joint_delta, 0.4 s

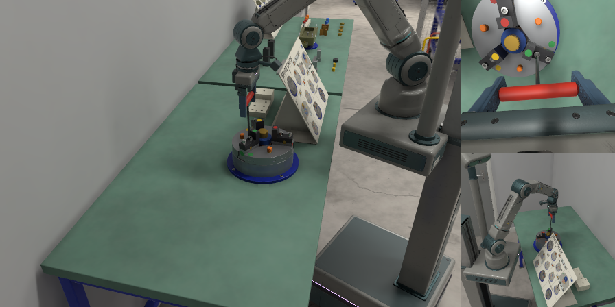R joints -49 31 9 89 -6 59 -143, 376 452 1087, 2 0 -100, -39 92 0, 95. Torso joints 595. Base. Camera -357 1366 1679, 56 -62 -55, -76 -65 -4

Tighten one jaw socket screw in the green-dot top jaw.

R514508517506494488444490 B500500500
